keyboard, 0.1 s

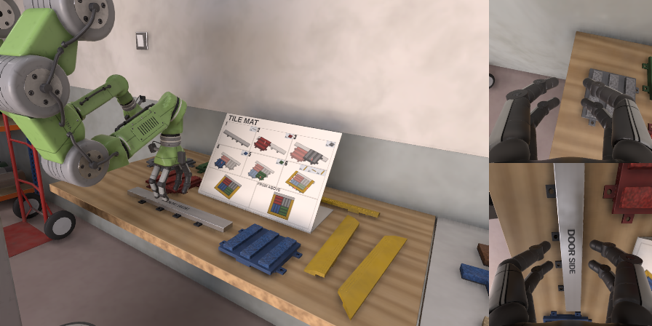R -200 391 882, 0 100 0, 54 0 84, 59, tips 18 -38 147, 18 38 147, -18 38 147, -18 -38 147. L -409 321 1346, 26 81 53, 91 -3 -41, 36, tips 19 26 147, 18 -26 146, -18 -25 146, -18 26 146. Base. Camera 1227, 2 31 95, 100 -6 0

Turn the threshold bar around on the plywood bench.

R> d5 f3 s2
